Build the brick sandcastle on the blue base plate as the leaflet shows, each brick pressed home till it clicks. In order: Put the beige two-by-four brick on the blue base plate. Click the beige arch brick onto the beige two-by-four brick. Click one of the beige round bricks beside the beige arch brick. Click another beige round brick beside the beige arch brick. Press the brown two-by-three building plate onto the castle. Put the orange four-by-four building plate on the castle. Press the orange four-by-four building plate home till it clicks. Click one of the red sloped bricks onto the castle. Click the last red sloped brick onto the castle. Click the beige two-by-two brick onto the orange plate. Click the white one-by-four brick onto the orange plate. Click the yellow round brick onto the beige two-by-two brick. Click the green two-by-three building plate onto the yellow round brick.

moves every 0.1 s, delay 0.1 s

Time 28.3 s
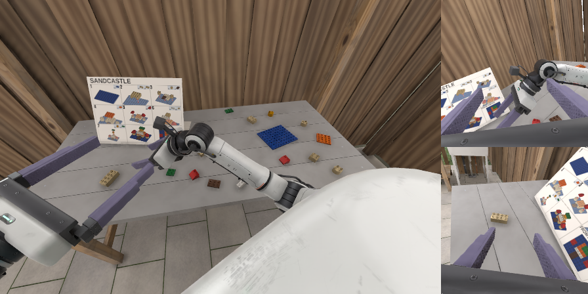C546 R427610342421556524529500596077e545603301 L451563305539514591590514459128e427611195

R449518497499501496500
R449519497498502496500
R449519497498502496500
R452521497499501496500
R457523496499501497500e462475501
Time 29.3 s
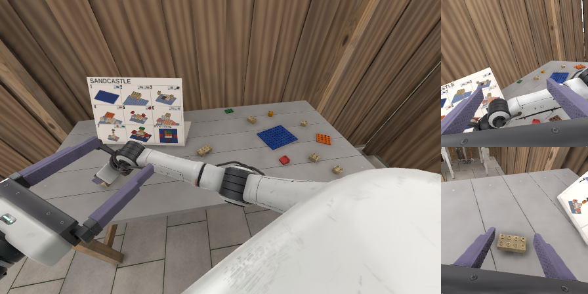C546 R391628340427564525532499595077e512587302 L451563305539514591590514459128e427611195

R500500500
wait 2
R499502500
R495510500e496495501
R492517501e492491501
R493520502499500500500e491492498
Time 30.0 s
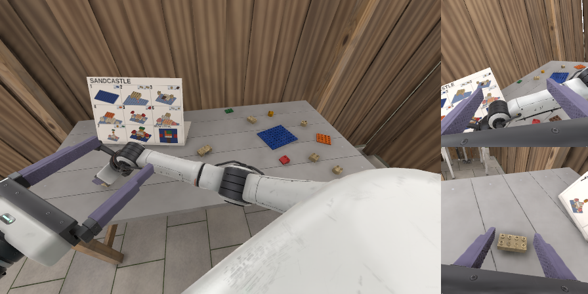C546 R390631341427564524531499595077e510585302 L451563305539514591590514459128e427611195

R497519501
R499511501
hold
R500500500
R500500500500500500460
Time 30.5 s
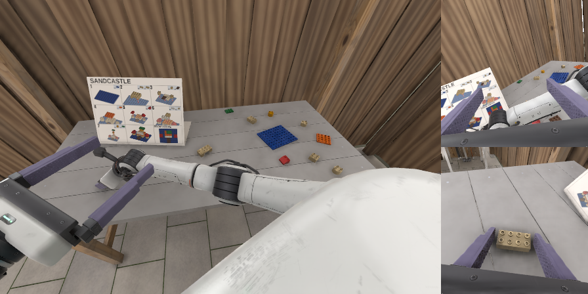C546 R388637341427564524531500595077e508584301 L451563305539514591590514459128e427611195

R500500500500500500460
R500500500500500500460
R500500500500500500460
R500501500500500500490
R500501500500500500490
R500501500500500500490
hold
